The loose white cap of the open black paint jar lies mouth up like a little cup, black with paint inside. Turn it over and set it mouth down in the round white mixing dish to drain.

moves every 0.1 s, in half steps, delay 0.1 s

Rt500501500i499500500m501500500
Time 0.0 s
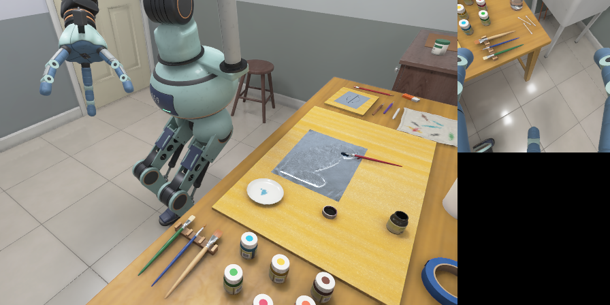C537 R429565386521567429403525494142t500418647i571541647m429541647e434453478

R510502499502500499500t500512500i490494500m510494500
R524502496503498497500
R544504493505496492500t500511499i491495499m509495499
R562508488509494488500t500507499i491495499m509495499
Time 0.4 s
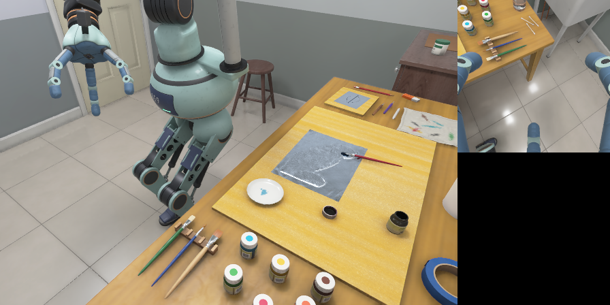C537 R432565385523568430404526494126t500429647i562535647m439535647e435453478

R577512485512492487500t500506500i490495500m510495500
R589514483514490485500t500505500i490494500m510494500
R598516482515490482500t500505500i489494500m511494500
R600520481515490482500t500507500i490494500m510494500
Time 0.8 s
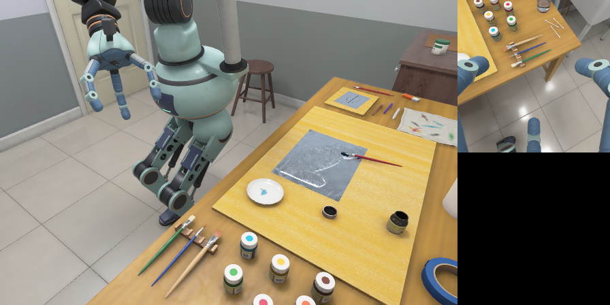C537 R453569382536572440408539491102t500437647i549529647m451529647e436455472

R596522483513490483500t500508500i490494500m510494500
R598524482515490482500t500509500i490494500m510494500
R598526482515490482500t500509500i490494500m510494500
R596528483515490482500t500509500i490494500m510494500
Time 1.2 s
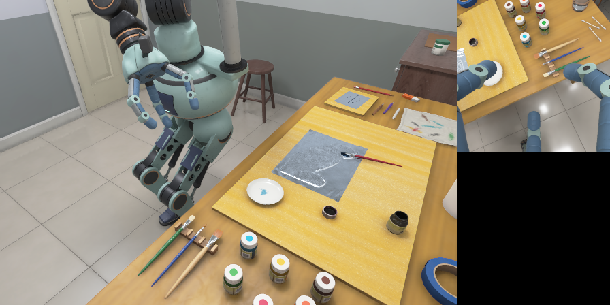C537 R475574378549572451414551490078t500447647i538522647m462522647e439459461

R596532483515490482500t500508500i496497500m504497500
R593534481515490482500t500512500i496498500m504498500
R593536481514490480500t500512500i498499500m502499500
R591540482514490480500t500503500i493496499m507496499
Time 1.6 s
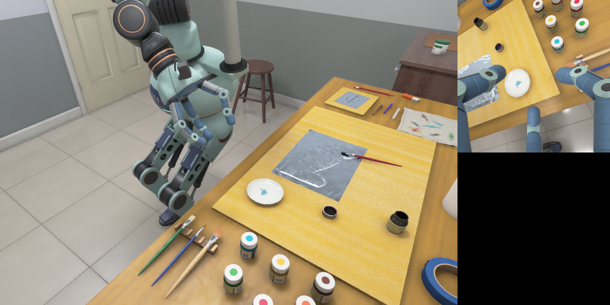C537 R496581375561570464423563490060t500460647i532519647m468519647e445467447

R589542483515490482500t500509498i484491495m516491495
R591544482517490481500t500504499i496497499m504497499
R589548483516490479500t500503500i504502501m496502501
R588552483516490479500
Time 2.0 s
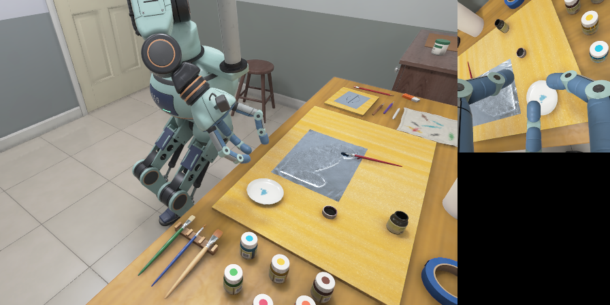C537 R513589373571566476431572493042t500466645i523513644m477513644e451475436

R584554485514492480500
R582558485514492480500
R574558486515490482500i501501500m499501500
R562550488513492483500
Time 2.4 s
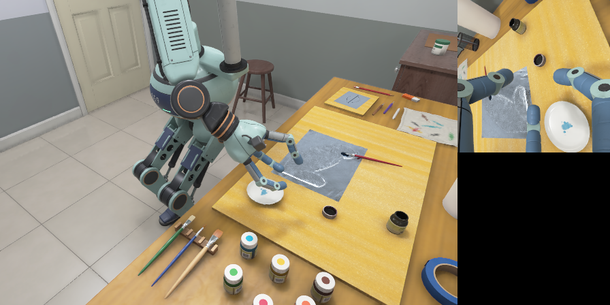C537 R532601370581557489442581498054t500465646i530517647m470517647e460492423

R548540491510494486500
R534532494507496489500
R520520497504498494500
R508508497
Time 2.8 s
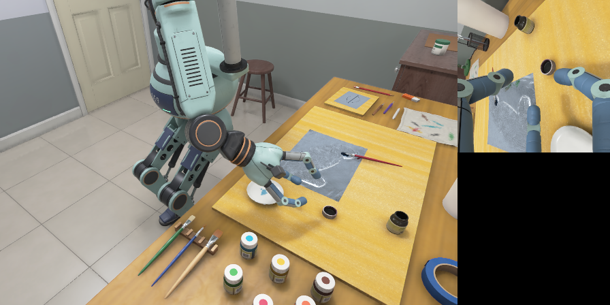C537 R542609369586550497450586501055t500465646i531518647m469518647e466506416

hold
hold
R502502499
R516508498
R533518499
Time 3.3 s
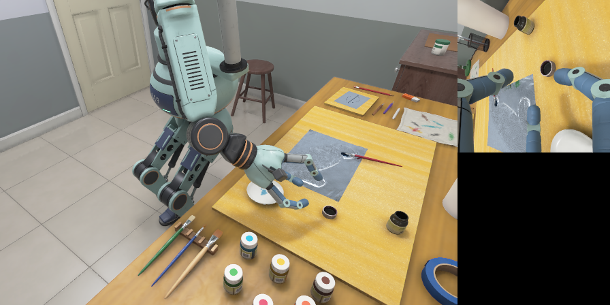C537 R542610368586550497450586501055t500465646i531518647m469518647e466508416

R549530495
R557538494
R552538496
R542536498
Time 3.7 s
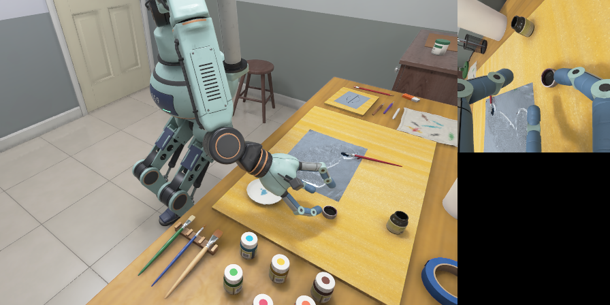C537 R554617368586550497450586502055t500465646i531518647m469518647e475517414

R528528496
R518520498
R508510499
hold
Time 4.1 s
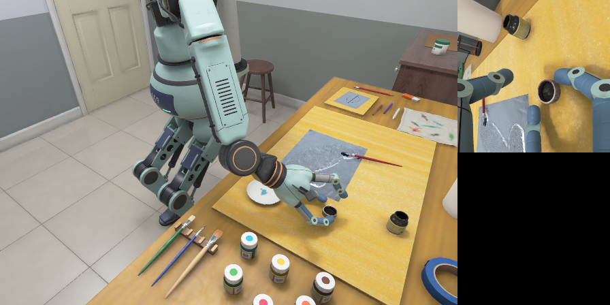C537 R559622367586550497450586502055t500465646i531518647m469518647e478521414

hold
R503508501501500497500
R505516502t500505500i495497500m505497500
R503516501t500511500i490494500m510494500
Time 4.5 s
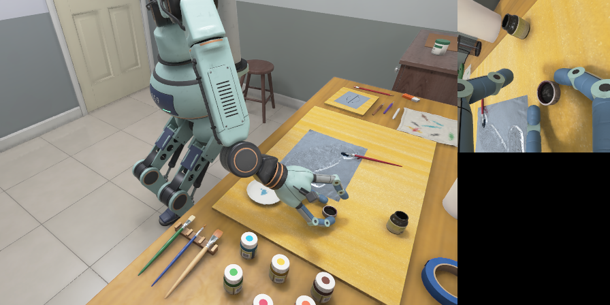C537 R560623367587550497450587502055t500465646i531518647m469518647e478523414

R500512500t500511500i490494500m510494500
R498510501t500511500i490494500m510494500
R498506501t500501500i498499499m502499499
R498504501t500501498i495498497m505498497
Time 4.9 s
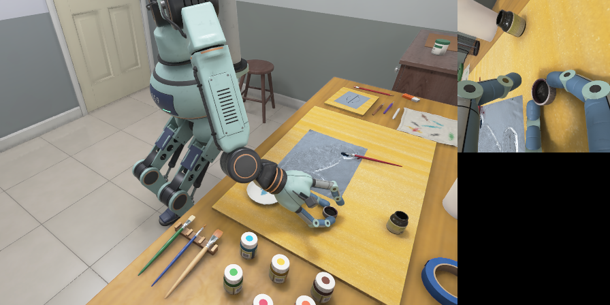C537 R560626367587549497451587502034t500476646i523512647m477512647e479525413

Rt500500499i494498497m506498497
Rt500505498i491497497m509497497
hold
Rt500503500m508498498
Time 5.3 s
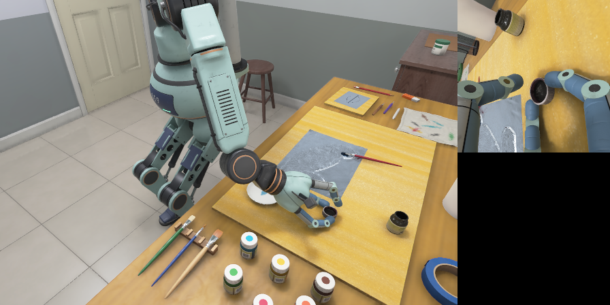C537 R560626368587549497451587502031t500478645i522510646m478510646e478525413

Rt500501500
hold
R500498500501500502500
R500492500500500506500
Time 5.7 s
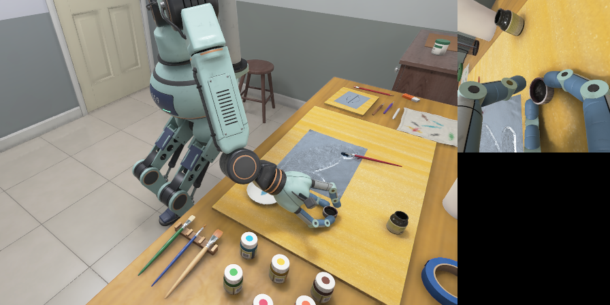C537 R560626368587549497451587502029t500481645i522509646m478510646e478525413

R498482501500498511500
R495470504498498518500
R489462506499498526500
R484458508499496532500
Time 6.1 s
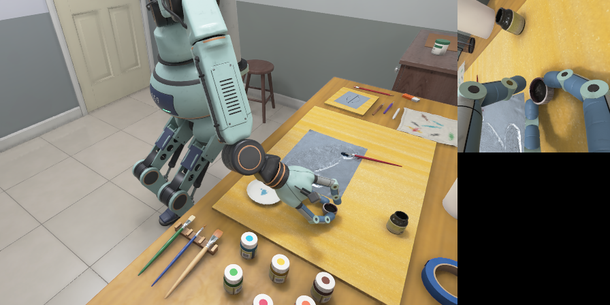C537 R559623368583556498444583501029t500481645i522509646m478510646e479519415

R478456510498496537500
R472458512499496539500
R469464515499496539500
R464472517498496541500
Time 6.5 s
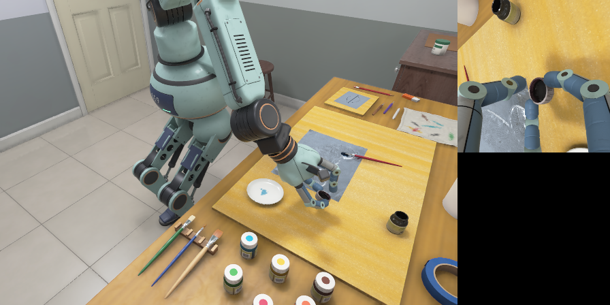C537 R554614370566575499425566499029t500481645i522509646m478510646e480504421

R462478518498496541500
R460482519499496539500
R458488519500496540500
R456496520500496540500
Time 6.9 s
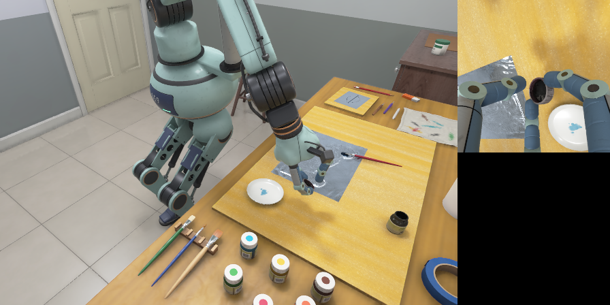C537 R545609374542591498409542495029t500481645i522509646m478510646e481494427

R458502519500496540500
R458508519500496540500
R459512521498496541500
R461518521498496541500
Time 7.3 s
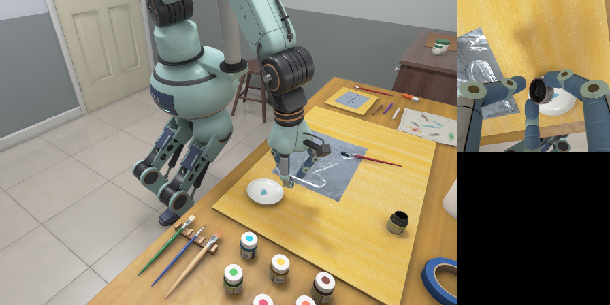C537 R535610378515599498401514492029t500481645i522509646m478510646e484491430

R466522517500496540500
R469528513500496540500
R473534514498496541500
R481532511498496535500
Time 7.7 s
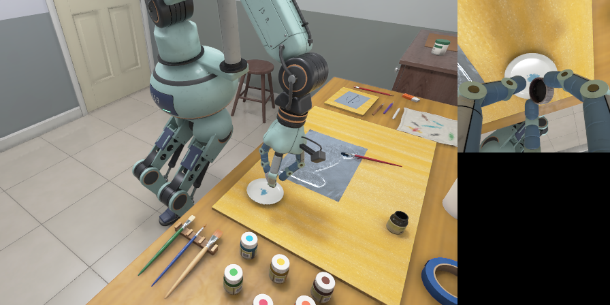C537 R526614382485599497402485489029t500481645i522509646m478510646e491495431

R488528508499496528500
R491522505499498522500
R495518504499498515500
R498510501499500509500
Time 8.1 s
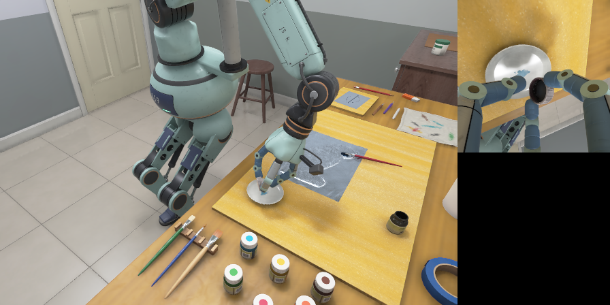C537 R522620383464593495408464487029t500481645i522509646m478510646e498503430

hold
R500500500500500500500
hold
hold
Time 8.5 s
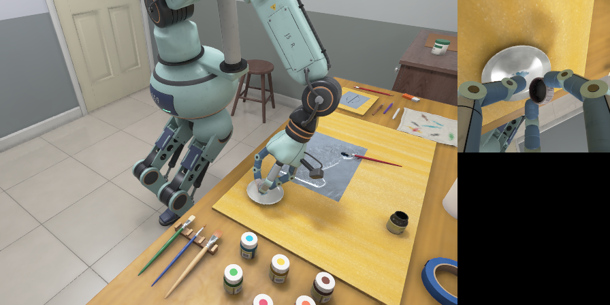C537 R522621383461592494409460487029t500481645i522509646m478510646e500505430

hold
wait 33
R499504503502500493500
R495508504502500487500
R493510505503500484500
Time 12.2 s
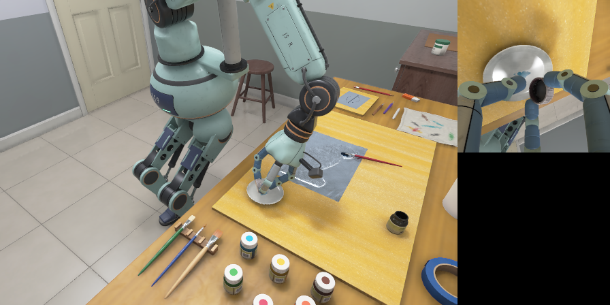C537 R522622384464593495408464487029t500481645i522509646m478510646e499504430

R495508504502500489500
R497506503
R496506501
R498506501
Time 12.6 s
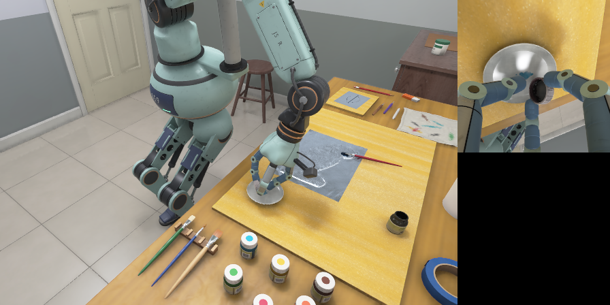C537 R521623384470595496406470487029t500481645i522509646m478510646e496502429

R500506500
R500506500
R500504500
R500504500
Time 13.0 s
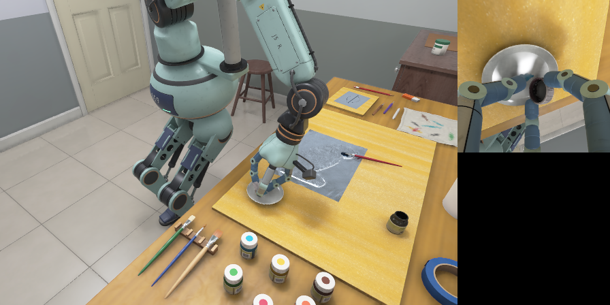C537 R521625384470595496406470487029t500481645i522509646m478510646e496503429

R500500500
hold
hold
hold
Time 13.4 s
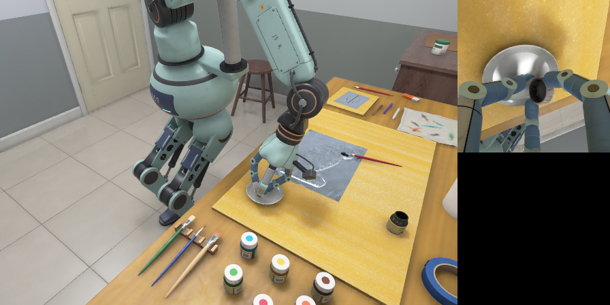C537 R521625384470595496406470487029t500481645i522509646m478510646e496503429

hold
hold
R506502500501500491500
R509504501502500482500
R504502501505500473500
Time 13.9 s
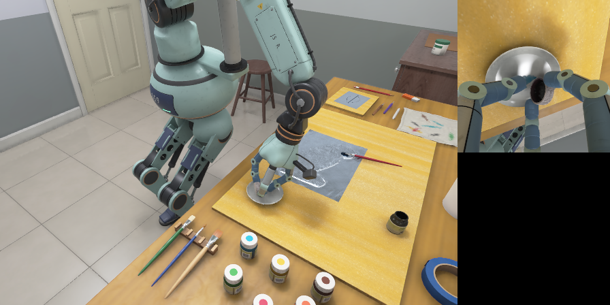C537 R522625384474597496404474487029t500481645i522509646m478510646e495503429

R498498501506498464500
R496498499505500462500
R496498499505500462500
R496500499505500462500
